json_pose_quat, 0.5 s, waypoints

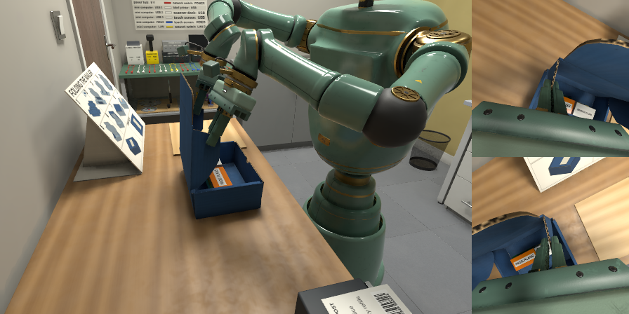R 553 -65 1000, 33 -11 -94, -34 -94 -1, 7. L 574 139 998, 50 3 -87, 10 -99 2, 2. Base. Camera 734 696 1258, -32 -82 -47, -93 36 1
{"right": {"position": [0.553, -0.065, 1.000], "rotation": [0.024, 0.969, -0.172, 0.175], "gripper": 0.007}, "left": {"position": [0.574, 0.139, 0.998], "rotation": [0.004, -0.965, -0.052, -0.259], "gripper": 0.002}, "base": [0.000, 0.000, 0.000]}

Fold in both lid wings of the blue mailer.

{"right": {"position": [0.533, -0.057, 0.989], "rotation": [-0.161, 0.957, -0.064, 0.232], "gripper": 0.030}, "left": {"position": [0.553, 0.140, 0.984], "rotation": [-0.011, -0.938, -0.062, -0.340], "gripper": 0.000}}
